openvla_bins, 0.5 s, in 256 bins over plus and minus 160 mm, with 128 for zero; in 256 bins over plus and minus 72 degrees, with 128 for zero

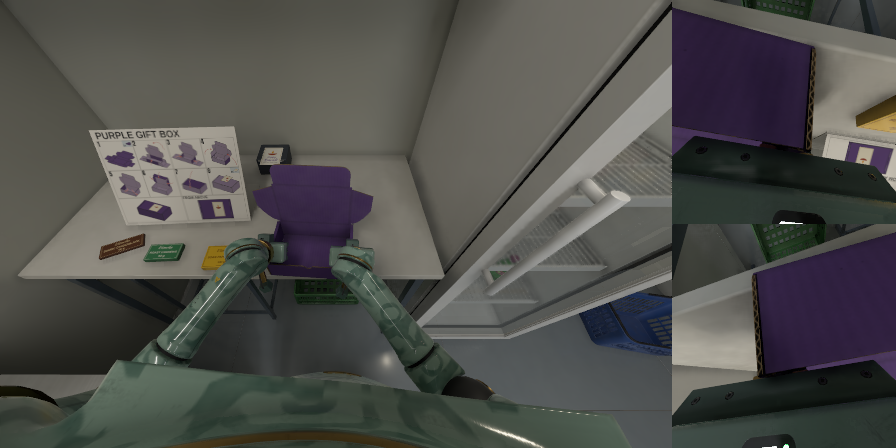R 44 81 673, 4 -4 100, -100 -6 3, 9. L -181 68 684, 5 -3 100, -100 -5 5, 9. Base. Head 5 52. Camera 1467, 0 -62 -78

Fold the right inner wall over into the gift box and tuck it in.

128 110 130 128 128 128 18 132 115 136 128 129 128 15 128 128 128 128 128
